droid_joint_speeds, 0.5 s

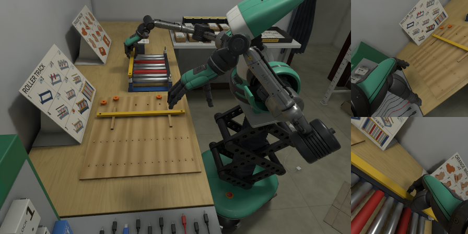R joints 89 67 -60 88 67 -71 18, 634 -410 116, 0 -10 -100, 100 0 0, 6, tips 18 32 124, 18 61 126, 6 45 63, -10 43 56, -22 42 51. L joints 131 88 -71 118 99 -96 23, 419 344 302, 0 0 -100, -99 17 0, 96, tips 15 12 123, 21 -106 124, 4 -106 125, -13 -107 122, -28 -104 102. Torso joints 149. Base. Camera 550 924 710, -11 -78 -62, -99 11 4

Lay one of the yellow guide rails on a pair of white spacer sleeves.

[-0.01, 0.00, 0.00, 0.00, -0.01, 0.01, 0.01, 1.00, 0.000, 0.000, 0.000, 0.000, 0.000, 0.000, 0.000, 0.000, 0.000, 0.000, 0.000, 0.000, 0.000, 0.000, 0.000, 0.00, 0.00, 0.00, 0.00, 0.00, 0.00, 0.00, 0.00, 0.000, 0.000, 0.000, 0.000, 0.000, 0.000, 0.000, 0.000, 0.000, 0.000, 0.000, 0.000, 0.000, 0.000, 0.000, 0.000, 0.000, 0.000, 0.000]
